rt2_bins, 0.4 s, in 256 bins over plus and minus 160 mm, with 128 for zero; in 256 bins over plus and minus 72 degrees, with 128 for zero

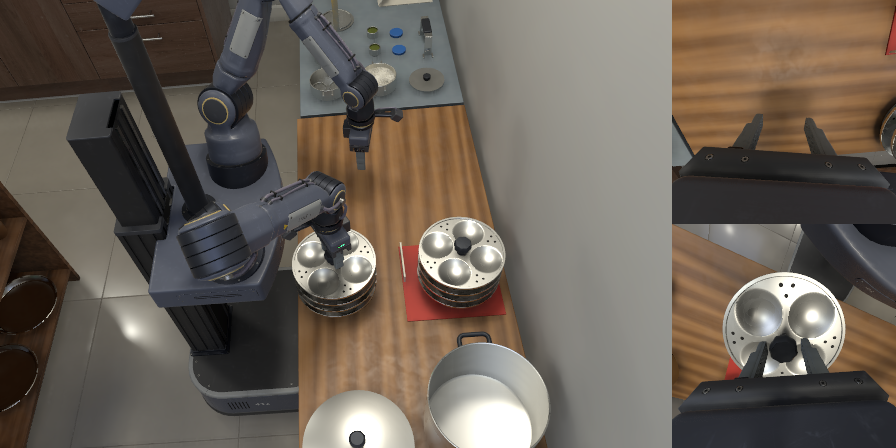R 302 -190 151, 0 0 -100, -45 89 0, 47. L 392 127 121, 0 0 -100, -20 -98 0, 60. Base. Camera 364 -916 1276, -4 58 -81, 100 -4 -7

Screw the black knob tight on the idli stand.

0 128 127 128 128 127 164 233 128 128 128 128 128 128 117 128 128 128
